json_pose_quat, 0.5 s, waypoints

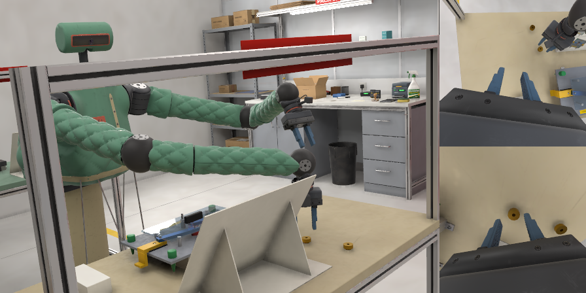R 1003 43 55, 0 0 -100, 82 57 0, 48. L 904 283 274, 48 -26 -84, -48 -88 0, 36. Base. Camera 1702 -1302 616, -59 78 -18, 81 59 -8
{"right": {"position": [1.003, 0.043, 0.055], "rotation": [0.001, -0.464, -0.886, -0.001], "gripper": 0.048}, "left": {"position": [0.904, 0.283, 0.274], "rotation": [0.068, 0.929, -0.238, 0.277], "gripper": 0.036}, "base": [0.000, 0.000, 0.000]}

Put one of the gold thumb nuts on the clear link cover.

{"right": {"position": [1.007, 0.044, 0.014], "rotation": [0.002, -0.463, -0.886, 0.001]}}
